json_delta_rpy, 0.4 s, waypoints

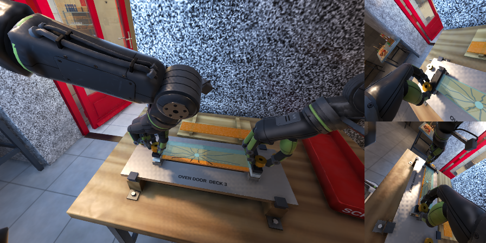R 375 -132 136, 1 0 -100, 22 97 0, 19, tips 16 30 124, 24 65 125, 6 63 125, -10 42 56, -22 41 51. L 373 140 134, -1 -1 -100, -51 -86 1, 18, tips 13 -30 124, 23 -63 125, 5 -62 124, -10 -42 56, -22 -42 51. Base. Camera 106 17 429, 79 15 -59, 18 -98 0

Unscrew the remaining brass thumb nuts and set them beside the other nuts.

{"right": {"position": {"x": 0.3, "y": -0.4, "z": 1.8}, "rotation": {"roll": 0.2, "pitch": 0.4, "yaw": 39.9}, "grip": 0.04, "thumb": {"thumb_x": 1.4, "thumb_y": 22.9, "thumb_z": -8.6}, "index": {"index_x": -2.0, "index_y": -13.0, "index_z": -4.1}, "middle": {"middle_x": 0.2, "middle_y": -10.2, "middle_z": -5.0}, "ring": {"ring_x": 0.1, "ring_y": 1.5, "ring_z": -0.8}, "little": {"little_x": 0.1, "little_y": 0.8, "little_z": 0.1}}, "left": {"position": {"x": 2.2, "y": -1.5, "z": 4.5}, "rotation": {"roll": 0.9, "pitch": -0.1, "yaw": 40.4}, "grip": 0.03, "thumb": {"thumb_x": 7.7, "thumb_y": -22.0, "thumb_z": -8.0}, "index": {"index_x": -1.9, "index_y": 13.8, "index_z": -4.2}, "middle": {"middle_x": 0.6, "middle_y": 8.7, "middle_z": -3.1}, "ring": {"ring_x": 0.0, "ring_y": -0.7, "ring_z": -0.7}, "little": {"little_x": 0.3, "little_y": 0.0, "little_z": -0.2}}, "base": {"forward": 0.1, "left": -0.1, "turn_left": 0.0}}
